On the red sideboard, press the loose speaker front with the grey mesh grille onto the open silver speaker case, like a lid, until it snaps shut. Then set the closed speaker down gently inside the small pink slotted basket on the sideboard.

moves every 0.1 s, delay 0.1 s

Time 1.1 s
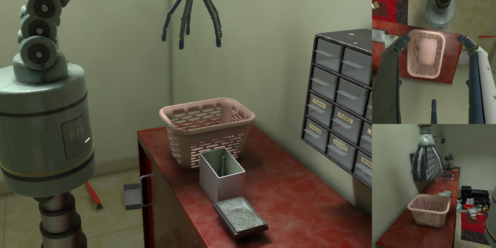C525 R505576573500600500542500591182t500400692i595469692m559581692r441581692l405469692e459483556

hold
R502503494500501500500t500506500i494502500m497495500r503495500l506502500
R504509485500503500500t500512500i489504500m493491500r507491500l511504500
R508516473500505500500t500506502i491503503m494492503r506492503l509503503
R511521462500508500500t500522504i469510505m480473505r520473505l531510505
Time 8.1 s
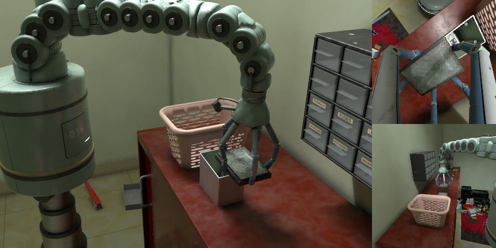C525 R538638483497600508592500538098t500439692i572477691m531542691r469542691l428477691e496544497

R503498510t500552487i426516484m471452483r529452482l574517485
R501498502i425516485m471453484r529452483l574517485
Ri425516484m472453484r529452483l575516485
Rt500551487i425515484m472453484r528452483l575516484
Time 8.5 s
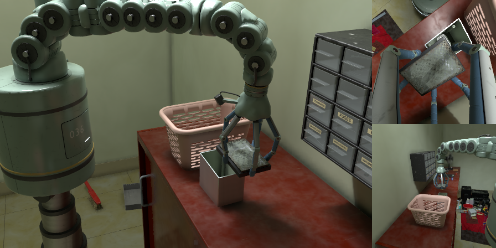C525 R539637489496599511592500538098t500439692i572477691m531542691r469542691l428477691e497544499

Ri425515484m473453484r528452483l575516484
R499499501t500552487i425515484m473453485r527453484l575516485e500503504
R493498510i424514484m474453485r527453484l576515484e498492512
R485497522500500501500i424514484m474454485r526453484l576515484e492475515
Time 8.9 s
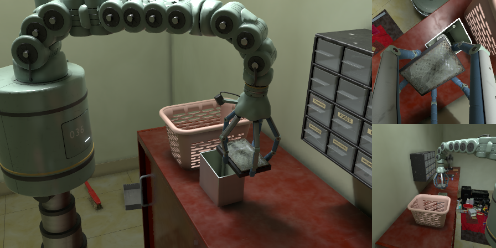C525 R539637489496599511592500538098t500439692i572477691m531542691r469542691l428477691e497545500

R479496530i424514483m474454485r526453484l576515484
R477496532i424513484m475454486r526453485l576515484
R479502530500499500500i423513483m475454486r525453485l576514484
R483509524i423513483m476454486r525454485l577514483
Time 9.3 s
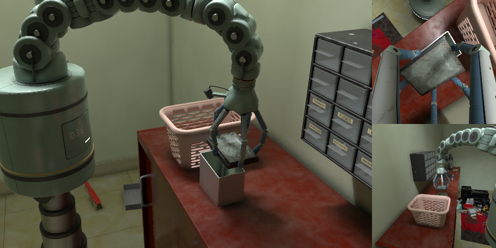C525 R532636500495599511592500538098t500439692i572477691m531542691r469542691l428477691e492532506

R490519513i423513483m476454486r524454485l577514483
R496524505500500501500i423512482m476455486r524454485l577514483
R499522501i423512483m477455487r524454486l577513483
R500518500i422512483m477455487r523454486l578513483
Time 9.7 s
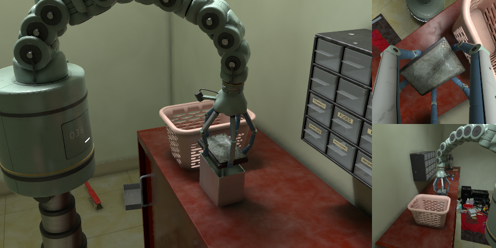C525 R527644507495599511592500539098t500439692i572477691m531542691r469542691l428477691e491533508

R500513500i422511482m478455487r523454486l578513483
R500509499i422511482m478455487r522455486l578513482
R500507500i422511482m479456487r522455486l578512482
R500507500i422511482m479456488r522455487l578512483
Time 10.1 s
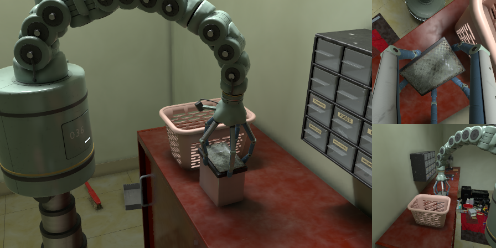C525 R527650507495599511592500539098t500439692i572477691m531542691r469542691l428477691e492538509

R500508500i422511482m479455488r521455487l578512483
R500509500i421511482m480455488r521455487l578512483
R500510500i421511482m480455488r520454487l578512483
R500508500t500550487i427524484m463449478r537449478l573524485
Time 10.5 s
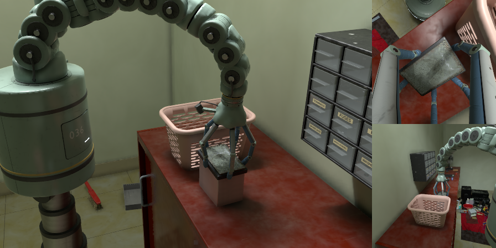C525 R527651507495599511592500539098t500439692i572477691m531542691r469542691l428477691e493539509

R500502500
R499497500
R499490500
R499484500m464451479
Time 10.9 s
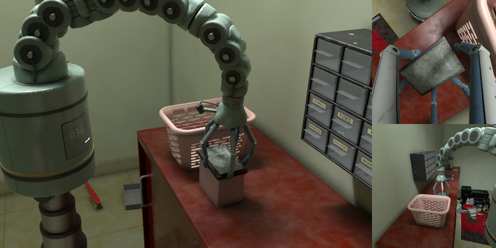C525 R527651507494599511592501539097t500438692i572477691m530541691r470541691l428477691e493539509

R500477500
R500474500
R500481500
hold
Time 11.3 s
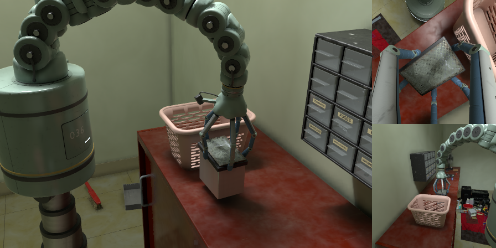C525 R527643507495599511592500539097t500438692i572477691m530541691r470541691l428477691e491532508

hold
hold
R500484501500494500500
R500469501500487500500i427522485r535450479l573523485
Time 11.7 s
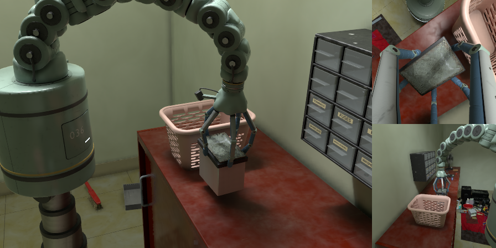C525 R527641507495599511592500539097t500438692i572477691m530541691r470541691l428477691e491531508

R500455502500481500500i427522485r535450479l573523485
R499449502500478500500i427522485r535450479l573523485
R500446503500476500500i427522485r535450479l573522485
R499447506500475500500i427522485m465450479r535450479l573522485
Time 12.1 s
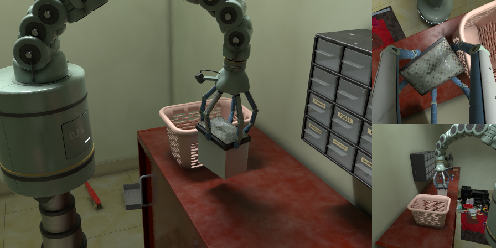C525 R526625508493599509579500561097t500438692i572477691m530541691r470541691l428477691e488520510

R496453516500474501500i427522485m465450479r535450479l573522485
R494462526500473501500i427522485m465450479r535450479l573522485
R494475538500473500500i427522485m465450479r535450479l573522485
R492485547500474500500i427521485m465450479r535450479l573522485
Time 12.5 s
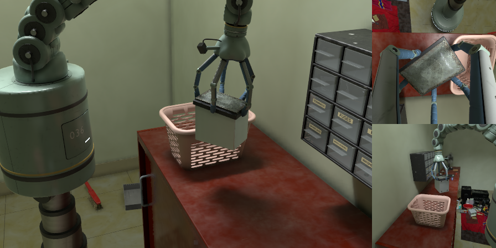C525 R525605514490599506551500586097t500438692i572477691m530541691r470541691l428477691e485508517

R490493553500475501500i427521485m465450479r535450479l573522485
R490498554500476501500i427521485m465450479r535450479l574522485
R491500555500476500500i426521485m465450479r534449479l574522485
R490499555500476500500i426521485m465450479r534449479l574522485
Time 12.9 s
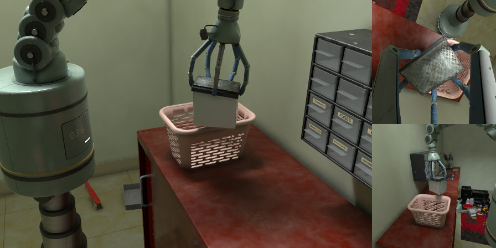C525 R521601535488599501515500599097t500438692i572477691m530541691r470541691l428477691e483503533

R490499554500477500500i426521485m465450479r534449479l574521485
R491500550501478500500i426521485m465450479r534449479l574521485
R492500542501481500500i426521485m465450479r534449479l574521485
R494500530500486500500i426520485m466450479r534449479l574521485
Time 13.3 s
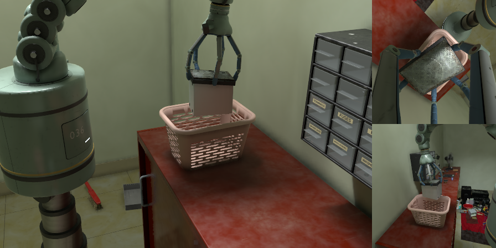C525 R517602558489599497480501598097t500438692i572477691m530541691r470541691l428477691e480502550

R497500516500493500500i426520485m466450479r534449479l574521485
R499499505i426520485m466450479r534449479l574521485
Ri426520485m466450479r534449479l574521485
Ri426520485m466450479r534449479l574521485
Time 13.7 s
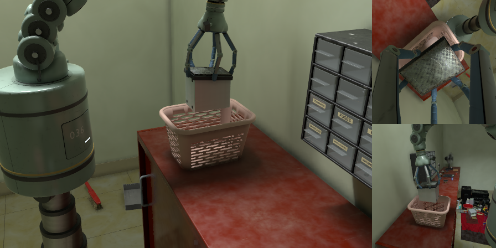C525 R516602566489599495468501595097t500438692i572477691m530541691r470541691l428477691e479503556

R500501500i426520485m466450479r534449479l574521485
R500512500500499500500i426520485m466450479r534449479l574521485
R500525500500498500500t500552487i426520484m466450479r534449478l574521484
R499536500500497501500i426520484m466450479r534449478l574520484
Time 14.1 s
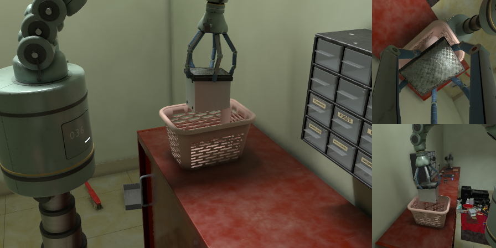C525 R516604566489599496467501595097t500438692i572477691m530541691r470541691l428477691e479504556

R498540500499497500500i426520484m466450479r533449478l574520484
R499542500499498500500i426520484m466450479r533449478l574520484
R500541500i426519484m466450479r533449478l574520484
R500540499i426519484m466450479r533449478l574520484
